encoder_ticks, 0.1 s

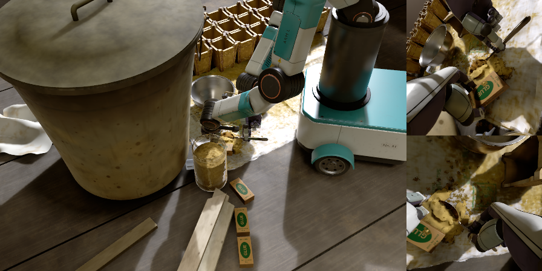R joints 36 1 -71 51 20 -48 144, 312 97 28, -11 70 -70, 1 -71 -71, 0, tips 15 41 121, 23 54 121, 6 55 122, -8 29 64, -17 31 56. L joints 31 18 -35 56 49 -38 -86, 428 162 26, 9 27 -96, -9 96 26, 36, tips 15 -19 122, 24 -71 123, 6 -71 122, -8 -28 65, -16 -31 57. Torso joints 6. Camera 182 1193 1204, 18 -67 -72, -98 -22 -4
2453,2060,1244,2627,2271,1498,3683,0,15,41,121,23,54,121,6,55,122,-8,29,64,-17,31,56,2402,2252,1647,2689,2606,1615,1071,36,15,-19,122,24,-71,123,6,-71,122,-8,-28,65,-16,-31,57,6

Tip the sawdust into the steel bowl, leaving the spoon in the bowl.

2469,2028,1231,2586,2285,1499,3635,0,17,52,116,22,49,119,6,51,120,-8,29,63,-17,31,57,2402,2253,1647,2692,2604,1614,1074,22,16,-30,119,23,-63,122,6,-67,121,-8,-28,63,-16,-31,57,6
